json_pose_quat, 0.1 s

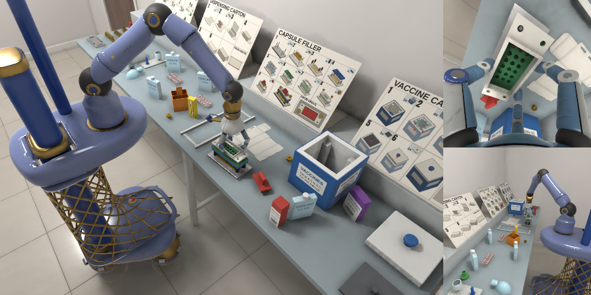R 400 -379 93, 2 -1 -100, 100 9 2, 67, tips 0 -49 147, 33 20 147, -32 21 147. Base. Camera -156 -1031 906, 44 57 -69, 79 -61 0
{"arm": {"position": [0.400, -0.379, 0.093], "rotation": [0.013, 0.676, 0.737, 0.003], "gripper": 0.067, "thumb": [0.000, -0.049, 0.147], "index": [0.033, 0.020, 0.147], "middle": [-0.032, 0.021, 0.147]}, "base": [0.000, 0.000, 0.000]}

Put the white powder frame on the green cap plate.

{"arm": {"position": [0.400, -0.379, 0.086], "gripper": 0.052, "thumb": [0.000, -0.036, 0.145], "index": [0.029, 0.012, 0.146], "middle": [-0.028, 0.012, 0.145]}}
